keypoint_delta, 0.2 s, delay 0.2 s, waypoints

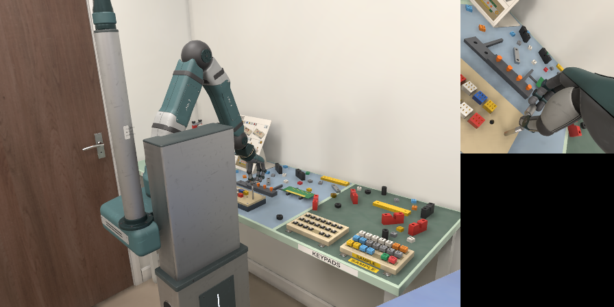R 77 547 1369, 1 100 2, 70 -1 72, 23, tips 20 26 125, 24 64 125, 6 62 124. Base. Camera 1518, -2 30 96, 100 6 0

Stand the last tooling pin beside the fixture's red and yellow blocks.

R556494478528500499506499480t494507498i499497500m500498500 B501500500
